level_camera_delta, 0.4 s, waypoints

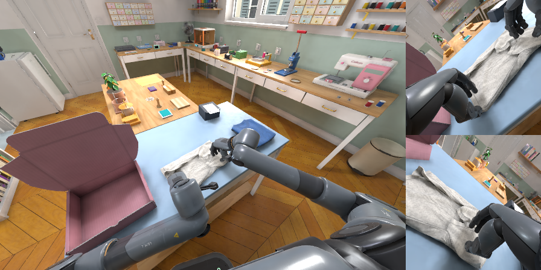R 76 537 421, -4 100 3, -64 -5 77, 30, tips 16 23 123, 26 70 125, 6 69 124, -15 69 121. L -82 541 252, -3 100 2, 49 3 -87, 30, tips 16 -23 123, 26 -70 125, 6 -70 124, -15 -70 121. Base. Head -14 43. Camera 580, 0 68 73, 100 0 0

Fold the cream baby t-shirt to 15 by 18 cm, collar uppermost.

R500520500501500501499t501501501i500500500m500500500r500500500 L500520501500500500499t501499500i500501500m500500500r500500500 B500500500 E501500
